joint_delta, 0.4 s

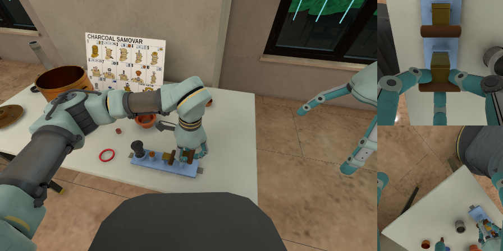R joints 127 67 -93 129 -107 132 103, 312 -312 312, 0 0 -100, -7 100 0, 142, tips 0 -82 147, 71 41 147, -71 41 147. L joints 78 12 -81 108 -143 125 66, 407 -12 96, -1 1 -100, 97 26 0, 23, tips 0 20 146, 17 -10 146, -16 -10 145. Torso joints 256. Base. Camera 104 -3 571, 67 -1 -74, -2 -100 0

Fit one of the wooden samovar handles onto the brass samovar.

L518499501500519501468485t500479489i477516484m523514485 B500500500
